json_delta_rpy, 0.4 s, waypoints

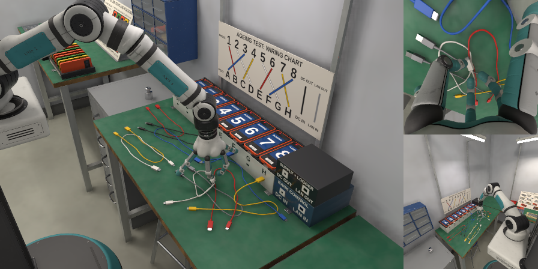R 609 -346 56, 9 -4 -99, -11 -99 3, 32, tips 0 -24 146, 111 -36 131, 14 19 146, -14 20 146, -110 -36 132. Base. Camera 89 -1151 861, 42 71 -57, 86 -52 -1

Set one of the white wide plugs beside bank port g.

{"arm": {"position": {"x": -2.6, "y": 3.2, "z": -0.1}, "rotation": {"roll": 3.2, "pitch": -3.3, "yaw": -29.3}, "thumb": {"thumb_x": 0.0, "thumb_y": 0.4, "thumb_z": -0.5}, "index": {"index_x": 1.9, "index_y": -0.8, "index_z": -2.0}, "middle": {"middle_x": 0.0, "middle_y": -0.7, "middle_z": 0.0}, "ring": {"ring_x": 0.6, "ring_y": -0.1, "ring_z": 0.0}, "little": {"little_x": -2.0, "little_y": -0.5, "little_z": -2.3}}, "base": {"forward": 0.1, "left": -0.1, "turn_left": 0.0}}
